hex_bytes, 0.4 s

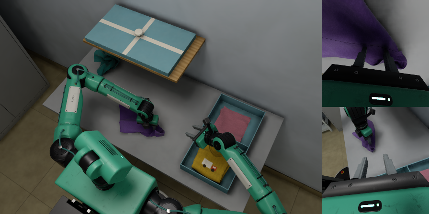R 49 1220 574, -60 59 55, 68 1 73, 40. L -176 1428 702, -1 100 0, 98 2 -17, 43. Base. Camera 1452, -7 86 50, 100 8 0

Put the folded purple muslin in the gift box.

800800800800800800A267D77FB8258008008009CB800800800
